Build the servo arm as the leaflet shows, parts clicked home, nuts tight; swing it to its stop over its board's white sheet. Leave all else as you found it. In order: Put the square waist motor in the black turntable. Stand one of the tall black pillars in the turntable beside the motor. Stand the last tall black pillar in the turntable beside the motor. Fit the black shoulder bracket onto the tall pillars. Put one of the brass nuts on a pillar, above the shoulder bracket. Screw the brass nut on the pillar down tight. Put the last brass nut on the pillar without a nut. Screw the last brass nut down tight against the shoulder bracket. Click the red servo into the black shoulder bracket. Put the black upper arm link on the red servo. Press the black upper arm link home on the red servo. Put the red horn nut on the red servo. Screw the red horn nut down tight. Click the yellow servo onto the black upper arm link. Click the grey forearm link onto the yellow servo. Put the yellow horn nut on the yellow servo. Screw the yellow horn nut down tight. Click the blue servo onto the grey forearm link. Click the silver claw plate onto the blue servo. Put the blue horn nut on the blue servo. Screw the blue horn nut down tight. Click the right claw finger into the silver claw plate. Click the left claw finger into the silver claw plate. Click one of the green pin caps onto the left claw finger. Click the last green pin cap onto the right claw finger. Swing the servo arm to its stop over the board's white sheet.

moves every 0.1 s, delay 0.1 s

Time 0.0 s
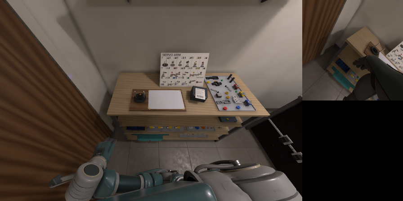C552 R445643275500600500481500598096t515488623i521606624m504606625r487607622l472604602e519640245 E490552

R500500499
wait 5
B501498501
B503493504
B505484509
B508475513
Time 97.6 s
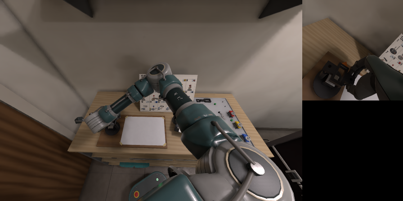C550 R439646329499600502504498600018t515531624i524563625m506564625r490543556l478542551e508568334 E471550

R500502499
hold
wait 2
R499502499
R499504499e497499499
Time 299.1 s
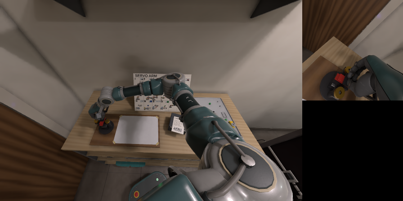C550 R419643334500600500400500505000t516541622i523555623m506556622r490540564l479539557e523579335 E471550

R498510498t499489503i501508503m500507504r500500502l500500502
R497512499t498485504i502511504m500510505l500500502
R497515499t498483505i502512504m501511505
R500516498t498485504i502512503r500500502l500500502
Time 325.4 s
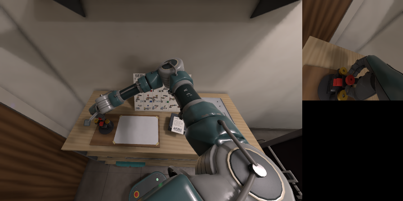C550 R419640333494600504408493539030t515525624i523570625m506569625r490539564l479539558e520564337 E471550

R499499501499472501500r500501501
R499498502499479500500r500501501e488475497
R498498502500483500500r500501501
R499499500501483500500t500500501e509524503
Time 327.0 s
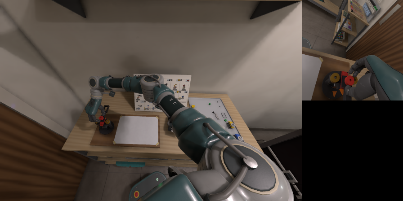C550 R419641333500600500457500410030t514525625i523570625m506569625r490540566l479539559e500577329 E471550

R499500498500500500500t501502500m500499500
Rt501506500i500494500m500494500
Ri500490500m500490500
Rt500506500m500495500
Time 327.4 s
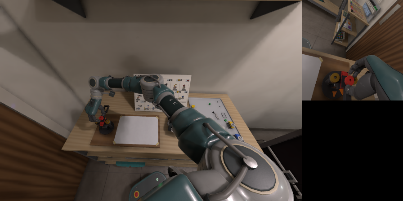C550 R419641333500600500457500410022t515528625i523565625m506565625r490540566l479539559e500577329 E471550

Rt500501499i501500500m500499500
Rt500508498i500500499m500498499r500500499
Rt501513496i499497498m500495497r500500497l500500498
Rt501516495i498494498m500493497l501500497
Ri499493498r500500497
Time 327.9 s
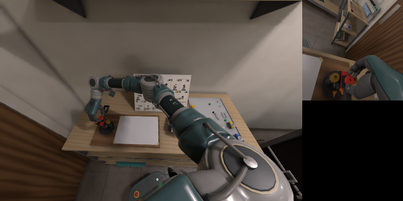C550 R419641333500600500457500410020t515529624i524565625m506564626r490540565l479539559e500577329 E471550

R500500498499513501500t501514496r500500497l501501497
R500500499498531502500m500493497
R501500499497539503500r500500497l500500498e543501513
R501501499496539504500t502514496r500500497l500500498
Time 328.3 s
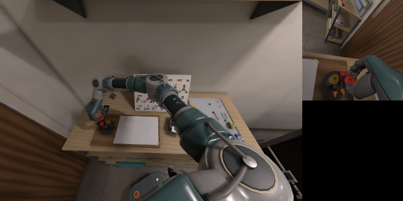C550 R419641334499600499438498421019t515530624i524564625m507564625r491540561l479540555e508578332 E471550

R501501498498536504500
R500501498500532502500r499501497l500501498e522483507
R500501498500529501500
R500501498500527500500
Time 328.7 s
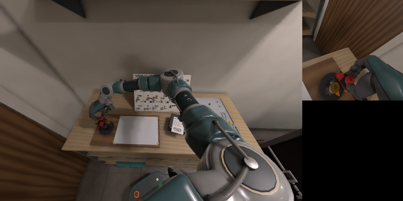C550 R419641334493600498407493464019t514531624i524564625m507564625r491540558l479540553e521573336 E471550

R500501498499525500500t503513496m499492497r500501499l500501499e500479503
R500501497499523500500e502494501
R500501497500524500500
R499501497500527500500i498493498r500501499l500501499
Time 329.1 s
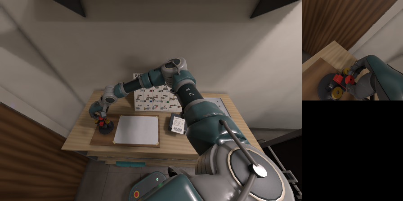C550 R419640334493600501400493502018t515531624i524564625m506564625r490541557l478541552e523564338 E471550

R499501497500531500500
R499501497500535500500
R498500497501539500500
R498500498501543500500e474520491
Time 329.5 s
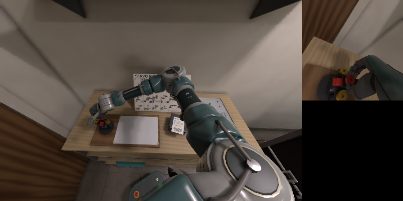C550 R419641334493600504411492545018t514531624i524564625m506564625r490542556l478542551e523573336 E471550

R498500498500547500500t504513497r500501500
R498500498500551500500e456517484
R498500498501553499500e451514480
R497500498501553499500e449510476
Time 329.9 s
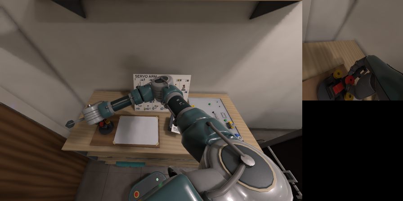C550 R419641334497600508469492595019t514530624i524564625m506564625r490543556l478542551e504582329 E471550

R497499499500552499500
R498499499500552499500e454510470
R499500498500553499500t506514496e455501469
R499500499500552499500e455487470
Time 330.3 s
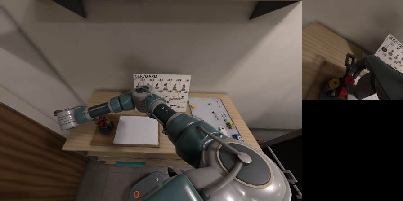C550 R419641334502600508536492593019t514530624i523563625m506564625r490543556l478542551e489586321 E471550

R499499498500539499500e466484477
R499499498500518499500
R500499498499505500500
R500499498499501500500
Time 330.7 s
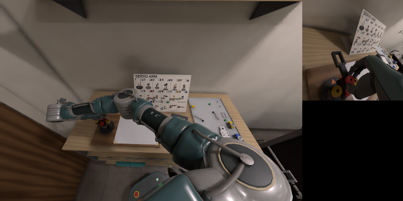C550 R419641333506600506578491562018t514531624i524564625m506565625r490543556l478542551e477582312 E471550

Rt505512497
Rt502506499i499497499m500496499
R500499498499499499500t499500500i500501500m500501500
R500498498499493499500t500499500
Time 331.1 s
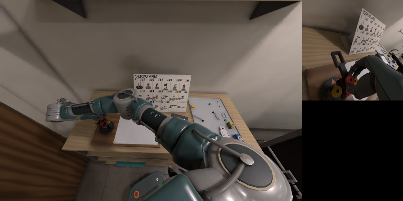C550 R419641333506600506579492561019t515531624i524565625m505565626r490543556l478542551e477582312 E471550

R500498498499485499500t500498500i500501500m500501500
R501498498499473500500t501498500i500502500m500501500e518491519
R502498498500460500500t500497500i500503500m500502499
R503498498500452499500i500502500m500502499
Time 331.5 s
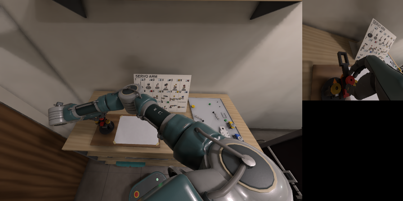C550 R419641333504600507556492583024t514529624i524567625m505568626r490543556l478542551e482580317 E471550

R503499498499450499500t500497500i500501500r500499502l500499501e537484528
R502500498499451500500i500501500m501501500r500497503l501497503
R502500499500451500500t501498500r500498506l500499504e542483523
R502500499500450500500r500499504l500499503
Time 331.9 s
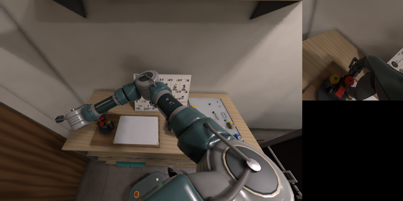C550 R419640333498600509475491597029t515526624i524569625m506569625r490541559l478540553e501571331 E471550

R502500499499450500500r500500503l500499506e544483517
R501500499499451500500r500500502
R500499500499452500500r500500502e532481509
R500500500499456500500r500500502
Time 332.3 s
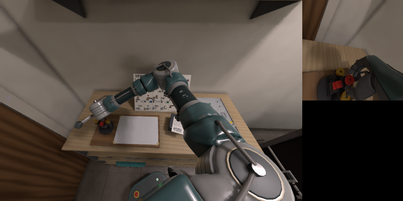C550 R419640333495600505416493554030t515525624i524569625m506570625r490541563l478539559e517563337 E471550

R500499501499462500500r500500502
R500499501499468501500r500500502
R499498501499477501500r500500502e489473497
R498498502500483501500m500499500e493488498
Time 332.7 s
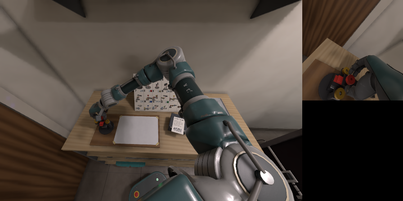C550 R419640333493600502401493511030t515525624i524569625m506570625r490541565l478539559e518554337 E471550

R498499501501485501500
R499499499501484500500
R499499498500479500500e517551503
R499501498499474500500e513561499
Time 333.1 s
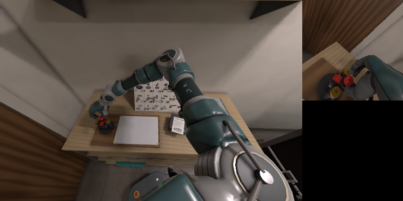C550 R419640334493600500401493486029t515525624i524569625m506569625r490540566l478539559e518555337 E471550

R501501499500470499500
R499500499502462498500
R497501498503455497500
R497501497503452496500
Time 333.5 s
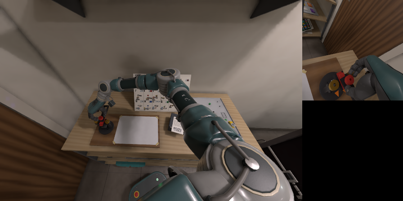C550 R419640334497600498426496433029t515525624i524569625m506569625r490540566l478539559e513576334 E471550

R498500497504458497500
R500499498503477498500
R501499499501493499500
hold
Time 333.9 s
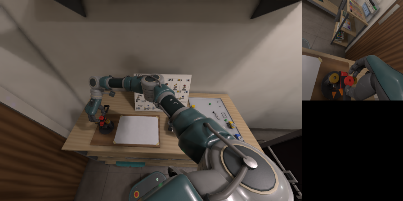C550 R420640333500600499457499410030t515525624i524569625m506569625r490540566l478539559e502577330 E471550

hold
hold
Rt500501500i500499500m500498500
Rt500506500i500493500m500495500
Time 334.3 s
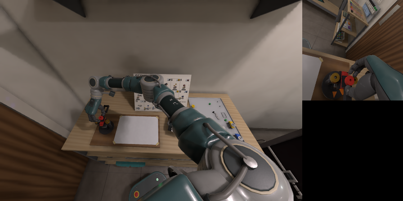C550 R419640333500600499457499410030t515525624i524569625m506569625r490540566l478539559e500577329 E471550

Rt500510500i500490500
Rt500504500i500495500m500495500
Rt500498500i500499500m500495500
Rt500502499i499497499m500499500
Rt501509498i499494499m500498499r500500499
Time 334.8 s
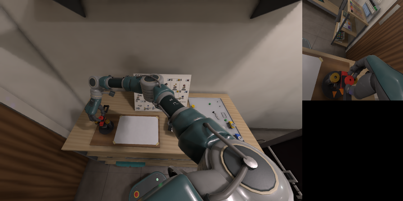C550 R419640333500600499457499410022t515527625i524564626m506563626r490540566l478539559e500577329 E471550

Rt501515497i499493498m500498498r500500497l501501497
R500499499501501500500m500497498
R500500499500514500500t501512497r500500497e515497505
R501500499498531501500i499493498r500500497l501501498
R502500499497538504500l500500498
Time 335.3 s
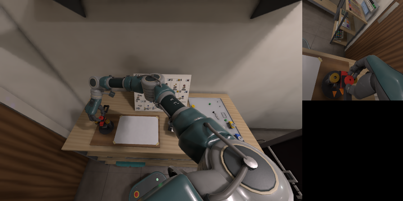C550 R419641333500600500450500414019t514529625i524563626m506563625r490541563l479540556e503576331 E471550

R501501499497538505500t502512497m500496499r500500497l500500498e540498511
R501501499498535504500t503513497i499492498m499494498r500500497l500500498
R500501498499532502500t504514496i498491497l500501498
R500501498500529501500i498490497m499493497r499501497l500501498
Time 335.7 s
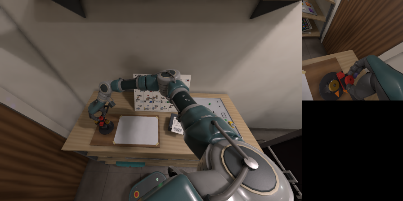C550 R419641334494600498412494453019t513530624i524564626m506564625r491540560l479540554e519574336 E471550

R500501498500526500500l500501498e502470504
R500501498500524500500e498475502
R500501497500523500500m500494498r500501499l500501499e502490501
R500501497499524500500t503511498i499492498m500496499e508512500
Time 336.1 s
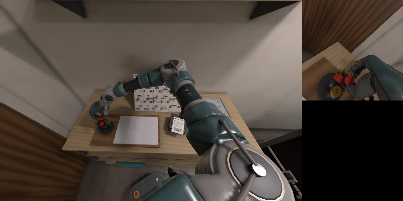C550 R419642334493600501400493496019t514530624i524563626m506563625r490541557l478541551e522564338 E471550

R500501497500527500500t504512497i498491498r500502499
R499501497500530500500t504514496i498490497m500494498
R499501497500533500500
R498501497501537500500
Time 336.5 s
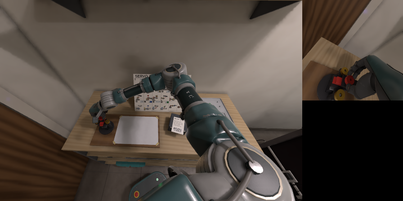C550 R419641334493600503405493531019t514530624i524564626m506564625r490543556l478542551e523570337 E471550

R498500497501540500500
R498500498500544500500e470517490
R498500498500548500500
R497500498501551500500e454516481
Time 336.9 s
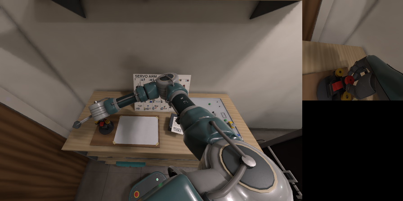C550 R419641334495600506439492579019t514530624i524563626m506563625r490543556l478542551e515580334 E471550

R497500498501553500500e450511478
R497500498500553499500
R497500499500554499500e452511469
R498500499500554499500t506515496e452502468
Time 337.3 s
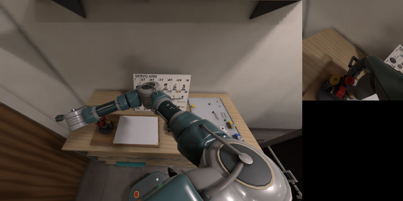C550 R419641334501600508521492598019t513529624i524562626m506563625r490543556l478542551e491586322 E471550

R499500498500554499500e453487470
R499500498500544499500e462482475
R499499498500523500500
hold
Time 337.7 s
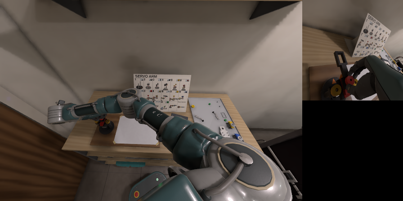C550 R419641334506600506575491565019t513530624i524563626m506564625r490543556l478542551e478582313 E471550

hold
R500499498499499499500t505512498i499492498m500494498
R499498498499497499500t502504499i499497499m500498499
R500498498499490499500t500499500i500501500m500501500
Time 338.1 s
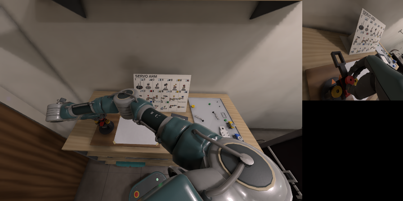C550 R419641333506600506578491562019t513530624i524563626m506564625r490543556l478542551e477582312 E471550

R500498498499481500500m500501500e511494513
R500497498499468500500t500498500i500501500m500502500
R501498498499456499500t500498500i500502500m500502500
R503499498500451499500t500496500i500504500m500504500e535483529
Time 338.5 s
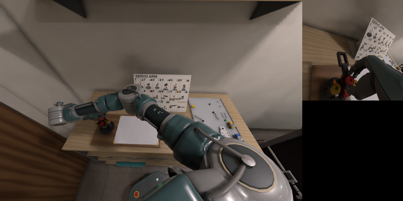C550 R419641333504600507557492581022t513529624i524565626m506566626r490543556l478542551e483580318 E471550

R503500498500450499500
R502500498499450500500t501498500i500503500m500502500r500499502l500500503
R502500499499451500500t501499500r500498506l501498505e542482522
R502499500500451500500i500501499r500498504l501497505
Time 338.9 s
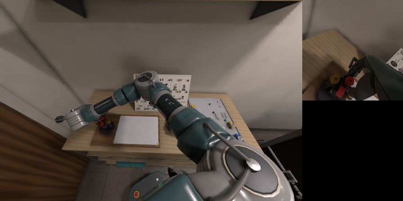C550 R419641333499600509486491599030t513525624i524569626m506570626r490543556l478542551e499573330 E471550

R501499499499450500500i500500499r500498506l501498504
R501500499499451500500r500499505l500500502e536484511
R501500501499453500500t501500500m501499500l500500502
R501500500499458500500l500500502
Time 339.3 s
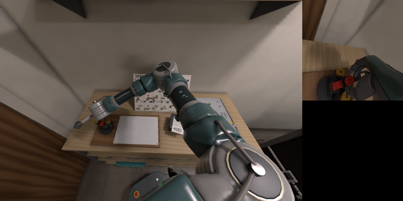C550 R419641333495600506423492563030t514525624i524569625m506570626r490540563l479539557e515565336 E471550

R500499501499464500500r500500501
R499498501499472501500
R498497502500480501500e489478497
R499498501500484501500e496495499
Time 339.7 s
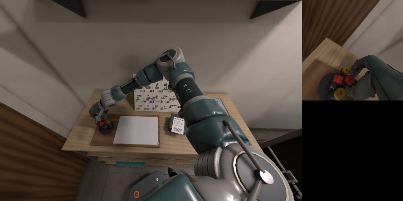C550 R419641333493600502401493512030t515525624i524569625m507569626r490540566l478539559e517553337 E471550

R499499500500485500500
R498500499500483500500
R499500498500478500500e518557501
R500501498500474500500e512559497
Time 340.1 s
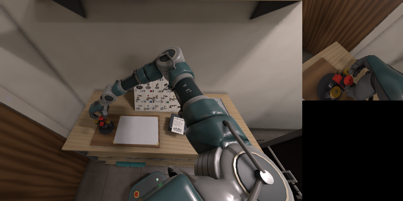C550 R419640334493600500401493487030t515525624i524569625m507569626r490540566l478539559e519557337 E471550

R501501500501468499500
R498501499502460497500
R496500498503454496500
R497500497504451496500e444502483
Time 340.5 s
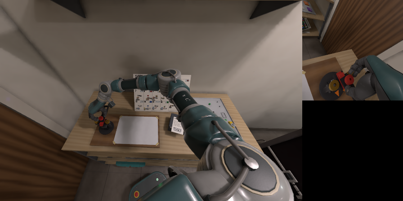C550 R419641334496600498418495443030t515525624i524569625m507569626r490540566l478539559e516576335 E471550

R499499497503463497500
R500498498502483499500
hold
hold
